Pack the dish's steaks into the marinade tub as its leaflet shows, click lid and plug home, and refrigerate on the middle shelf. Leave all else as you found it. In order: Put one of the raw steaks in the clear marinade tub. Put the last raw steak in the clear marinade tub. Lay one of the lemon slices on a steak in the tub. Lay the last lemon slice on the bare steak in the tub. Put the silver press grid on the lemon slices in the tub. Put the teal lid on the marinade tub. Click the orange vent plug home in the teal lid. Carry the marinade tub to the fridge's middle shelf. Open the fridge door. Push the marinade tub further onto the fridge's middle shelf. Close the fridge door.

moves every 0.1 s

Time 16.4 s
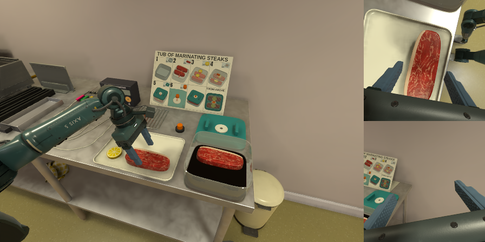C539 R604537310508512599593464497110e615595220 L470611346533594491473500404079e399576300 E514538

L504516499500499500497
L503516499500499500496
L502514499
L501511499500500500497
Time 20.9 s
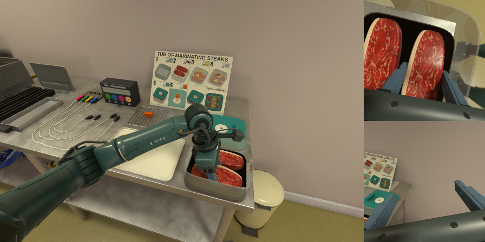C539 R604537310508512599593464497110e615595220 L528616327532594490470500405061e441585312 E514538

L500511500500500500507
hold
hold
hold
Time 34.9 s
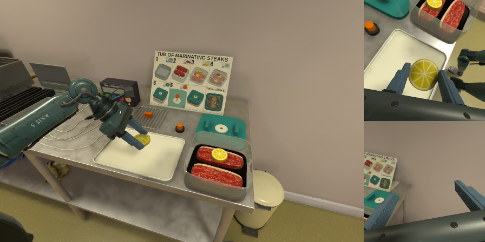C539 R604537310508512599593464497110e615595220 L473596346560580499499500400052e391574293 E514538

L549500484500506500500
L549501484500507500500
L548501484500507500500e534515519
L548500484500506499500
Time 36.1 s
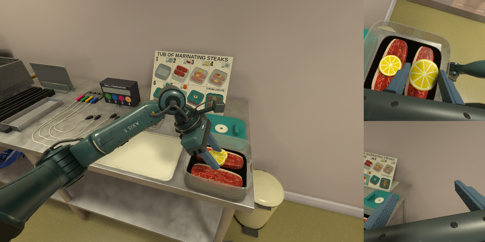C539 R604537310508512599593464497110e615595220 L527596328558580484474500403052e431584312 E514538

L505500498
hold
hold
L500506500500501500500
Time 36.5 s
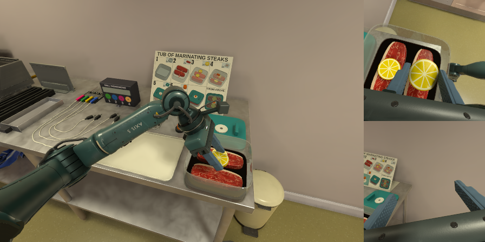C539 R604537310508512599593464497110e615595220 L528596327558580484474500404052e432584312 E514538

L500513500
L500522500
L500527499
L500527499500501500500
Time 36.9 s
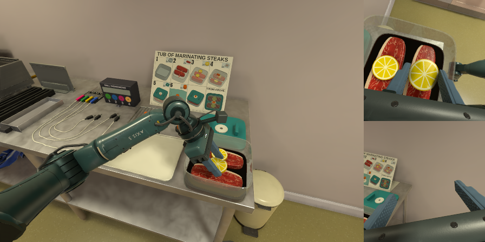C539 R604537310508512599593464497110e615595220 L529605327558580484473500404052e431587310 E514538

L500522500
L500516500
L500511500500500500509
L500506500
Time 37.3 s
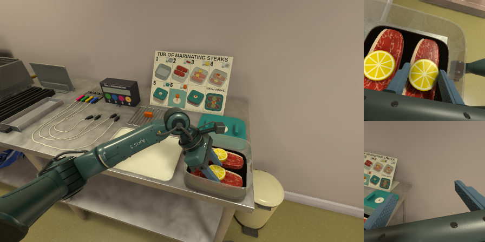C539 R604537310508512599593464497110e615595220 L529612327558580483472500404057e431590308 E514538

hold
hold
hold
hold
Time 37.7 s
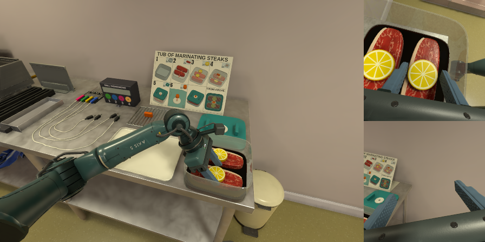C539 R604537310508512599593464497110e615595220 L529613327558580483472500404061e430590308 E514538

L499494501
L497486501
L494475503500499500500e499493505
L491468506500497500500
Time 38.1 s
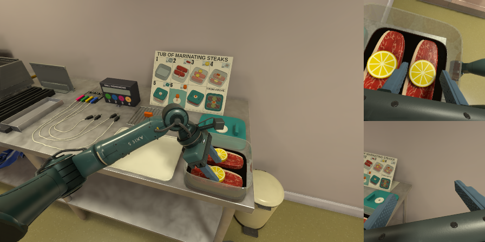C539 R604537310508512599593464497110e615595220 L527607328558580484473500404061e430588309 E514538

L485469516500492499500
L479477526500487499500
L477488532500483499500
L478496533500482499500
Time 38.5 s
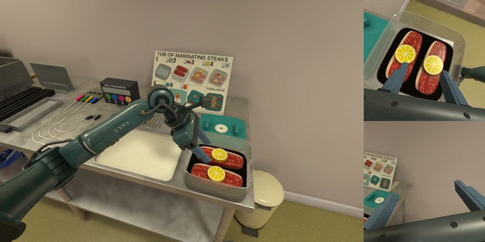C539 R604537310508512599593464497110e615595220 L519597338561579495490501400061e424584310 E514538

L478499534501482499500
L477499534501482500500
L477500534501482500500
L477501533501482499500
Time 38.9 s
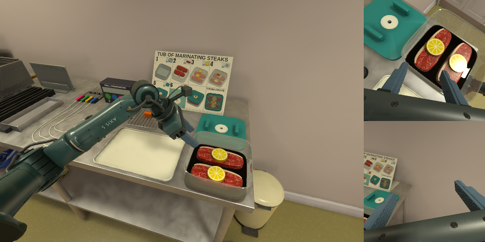C539 R604537310508512599593464497110e615595220 L509596352561579512517502401061e418582308 E514538

L476503533501481499500
L474505534500481499500
L474507534500482499500
L473508534501482499500
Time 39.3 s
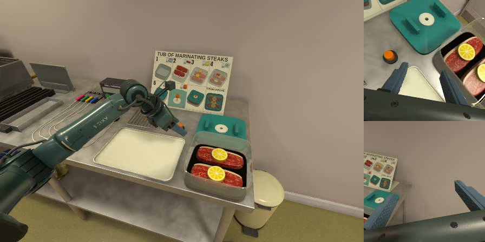C539 R604537310508512599593464497110e615595220 L498598367557577528544501410061e413582306 E514538

L473509533501482500500
L473510533501482500500
L473510534501482499500e500504497
L472509534501482499500
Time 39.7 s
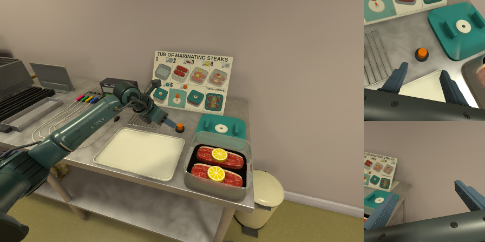C539 R604537310508512599593464497110e615595220 L486602382548576543566501425061e411582305 E514538

L472509533501482499500
L472509533501481499500
L472509533501481500500
L473508533501482500500
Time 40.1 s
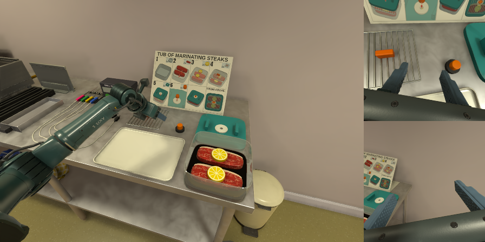C539 R604537310508512599593464497110e615595220 L474606396535576556584501446061e413583306 E514538

L473508531501483499500
L475508528501484499500
L479506524501486500500
L483505519501489500500
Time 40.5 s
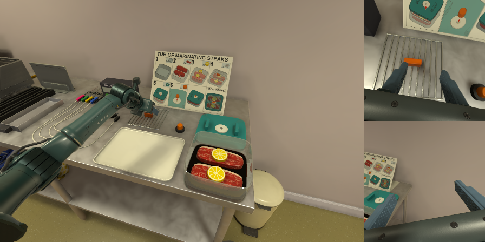C539 R604537310508512599593464497110e615595220 L464610409522575563595500468061e417582308 E514538

L488504513500493500500
L492502508500495500500
L497500504
hold
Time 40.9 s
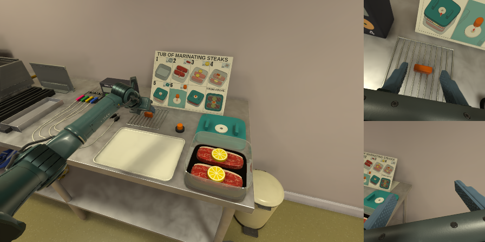C539 R604537310508512599593464497110e615595220 L460611413517575564597500475061e419581310 E514538

L500500500
hold
L500501500
L500504502
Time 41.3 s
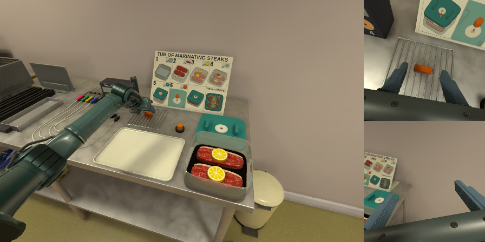C539 R604537310508512599593464497110e615595220 L460611413517574565597500475061e419581310 E514538

L501507505
L502510507
L502513507
L501513506
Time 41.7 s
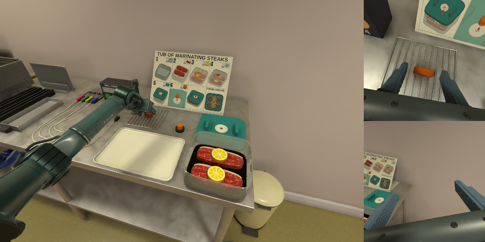C539 R604537310508512599593464497110e615595220 L460615415517575564597500475061e422581311 E514538

L501511504501500500493
L500509503
L500508501
L500504501500500500493
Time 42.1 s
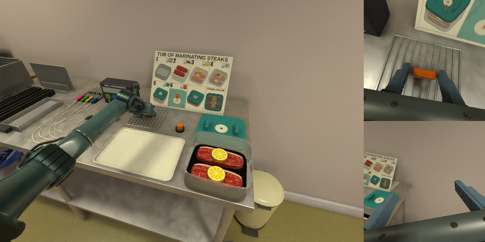C539 R604537310508512599593464497110e615595220 L461619417517574565597500475054e424582311 E514538

L500502500
L500500500500500500493
hold
L500499500500500500493
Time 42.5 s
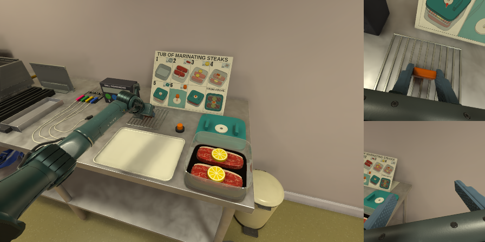C539 R604537310508512599593464497110e615595220 L461620417517574565597500475041e424582311 E514538

hold
hold
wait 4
L501493499
L502485498
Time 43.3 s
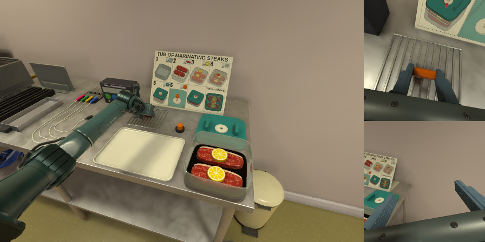C539 R604537310508513599593464497110e615595220 L461619416517574565597500475040e424582311 E514538

L503474497
L505464495
L510458489
L517458481
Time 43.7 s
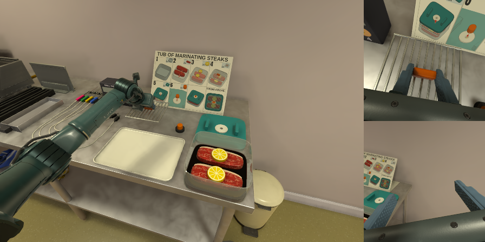C539 R604537310508512599593464497110e615595220 L464605414517574565597500475040e421579312 E514538

L524466474
L529477468500501500500e500505498
L533488463
L535495461
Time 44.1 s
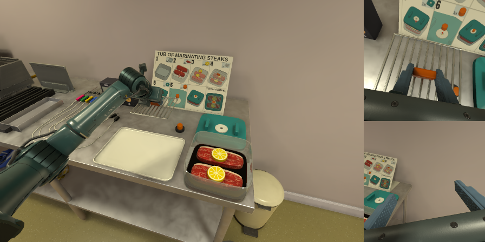C539 R604537310508512599593464497110e615595220 L475594400517574565597500474040e420580311 E514538

L536499461499501500500
L536501461
L536502461500501500500
L536501461500502500500
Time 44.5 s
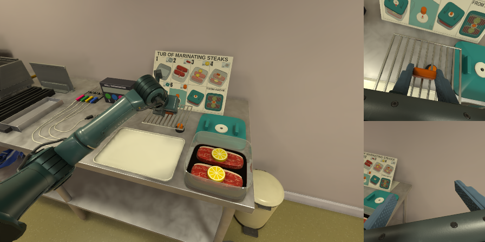C539 R604537310508512599593464497110e615595220 L490594384517574565596500474040e424584309 E514538

L536500461e514505501
L535500461e510495506
L535500461500501499500e508486511
L534500461e509481514
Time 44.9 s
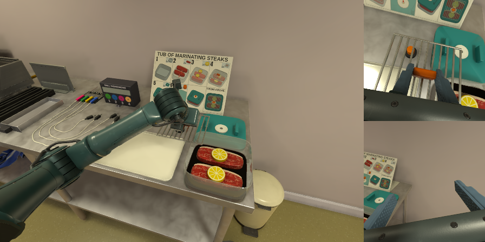C539 R604537310508513599593464497110e615595220 L506594367519574564596500472040e429583312 E514538

L534501462500501500500e515479515
L534500462e520477516
L533500463499501500500e523477515
L530500466e524475514
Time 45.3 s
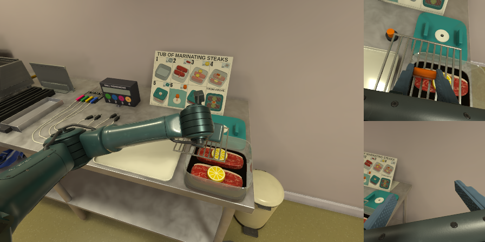C539 R604537310508512599593464497110e615595220 L520595350520574564596500471040e437574318 E514538

L524500472500501500500e523479510
L519499478e519484507
L514499485e514487505
L509499491e509491503
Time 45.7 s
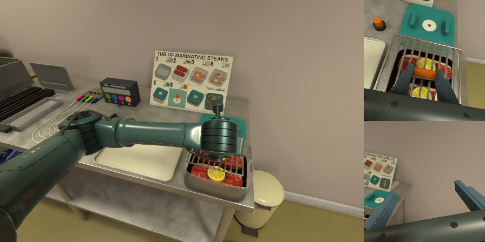C539 R604537310508512599593464497110e615595220 L529594340520574564595500470040e446566322 E514538

L504500496
hold
hold
L500499500
hold
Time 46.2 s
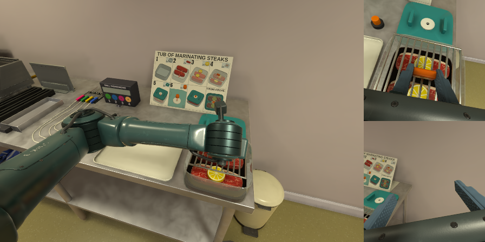C539 R604537310508512599593464497110e615595220 L530595339520574564595500470040e447565322 E514538

L500504499e499498501
L501510499500501500500e499497501
L501518499e498497501
L501523499e499503499
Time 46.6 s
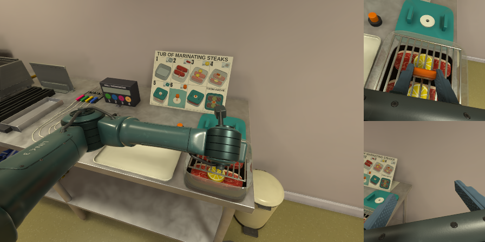C539 R604537310508512599593464497110e615595220 L531599339521574564595500469040e447564322 E514538

L500522499e498507498
L500518499
L500513500
L500510500500500500512
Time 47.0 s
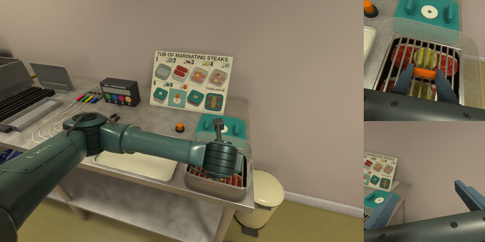C539 R604537310508512599593464497110e615595220 L531608339521574564595500469040e446567321 E514538

hold
hold
hold
hold
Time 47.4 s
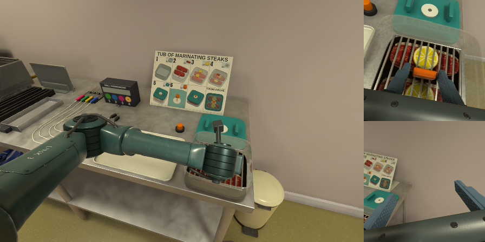C539 R604537310508512599593464497110e615595220 L531609339521574564595500469052e446568321 E514538

hold
hold
L500501500
hold
L500501500
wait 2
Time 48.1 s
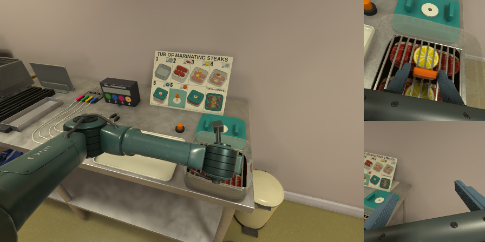C539 R604537310508512599593464497110e615595220 L531609339521574564595500469052e446568321 E514538

L499494498
L498487498500501500493
L495476501500502500500
L490470508499505500496
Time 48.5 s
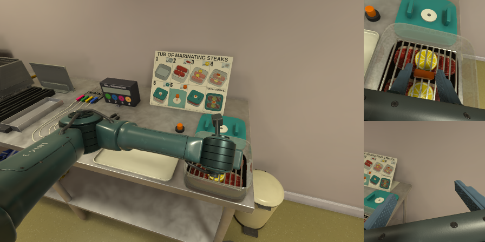C539 R604537310508512599593464497110e615595220 L529602339522574563594500467043e445566322 E514538

L483477522499509501500
R499501501500500500460 L477489536499513501500
R498504505499501501460 L474496543498515501500
R497508511497502502460 L474498544498515501500
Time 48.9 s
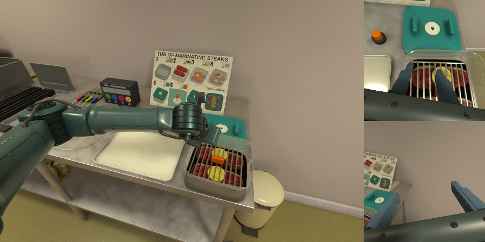C539 R603538312509514599594465497093e615595221 L519597354532576556586501449043e429559321 E514538

R496515520495503504460 L475500544499515500500
R494522528493504505460 L475502544499516500500
R490528534491505507460 L474506543499515501500
R486533535489506508466e491502535 L474511541499515501500
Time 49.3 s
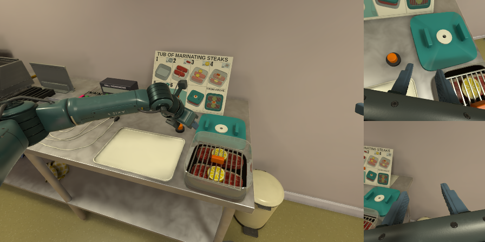C539 R599548325513526596596472494057e615593229 L508598373543578546573500431043e416557318 E514538

R482536534489507509500e484506538 L476517537499514501500
R480537532489507509500e480507536 L477521533499513501500
R480537532488507508500e478507535 L482520526499511501500
R481536534488506508500e479503534 L487517520500508501500
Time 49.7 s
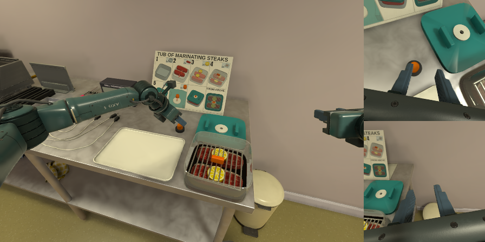C539 R590564339518544588598483488037e607596245 L499607387550579537560500420043e415558317 E514538

R481536535489506509500e488494530 L491512513500506500500
R481536535489506509500e498485526 L493508508500504500500
R482535535489506508500e500480527
R482535536488506508500e498478529 L500501501
